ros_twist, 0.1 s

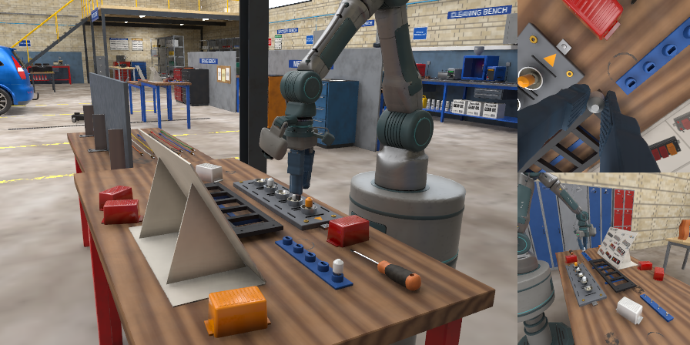R 457 45 988, 1 1 -100, 90 44 2, 19. Base. Camera 1073 883 1301, -50 -83 -25, -86 51 1

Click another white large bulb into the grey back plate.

twist: {linear: {x: -0.124, y: -0.257, z: -0.001}, angular: {x: 0.06, y: -0.10, z: 0.00}}
gripper: {position: 0.010}
cmd_vel: {linear: {x: 0.000, y: 0.000}, angular: {z: 0.00}}
